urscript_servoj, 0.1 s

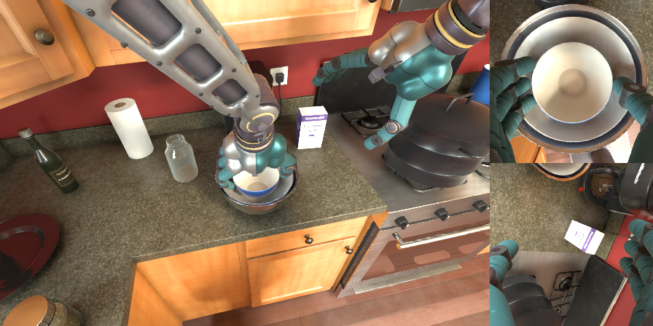R joints -28 17 -29 120 13 13 -38, 724 -154 322, 52 22 -83, 76 31 56, 185, tips 0 -108 232, 37 105 235, 0 106 235, -37 105 235. L joints 10 38 19 118 89 -25 -19, 728 108 134, 42 -9 -90, -22 -98 0, 144, tips 0 88 232, 37 -70 235, 0 -84 235, -37 -78 235. Torso joints 224. Camera 227 211 644, 73 -11 -67, -19 -98 -5
servoj([-0.4914, 0.3043, -0.5129, 2.1026, 0.2290, 0.2262, -0.6597]) # right
rq_move(21) # right
set_thumb([0.000, -0.108, 0.232]) # right
set_index([0.037, 0.105, 0.235]) # right
set_middle([0.000, 0.106, 0.235]) # right
set_ring([-0.037, 0.105, 0.235]) # right
servoj([0.1694, 0.6627, 0.3248, 2.0546, 1.5583, -0.4404, -0.3386]) # left
rq_move(73) # left
set_thumb([0.000, 0.088, 0.232]) # left
set_index([0.037, -0.070, 0.235]) # left
set_middle([0.000, -0.084, 0.235]) # left
set_ring([-0.037, -0.078, 0.235]) # left
set_torso([0.224])

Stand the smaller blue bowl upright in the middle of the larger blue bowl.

servoj([-0.4908, 0.3037, -0.5124, 2.1036, 0.2292, 0.2246, -0.6602]) # right
set_middle([0.000, 0.105, 0.235]) # right
servoj([0.1783, 0.6008, 0.3497, 2.0871, 1.6443, -0.4464, -0.4077]) # left
set_thumb([0.000, 0.090, 0.232]) # left
set_index([0.037, -0.076, 0.235]) # left
set_middle([0.000, -0.087, 0.235]) # left
set_ring([-0.037, -0.082, 0.235]) # left
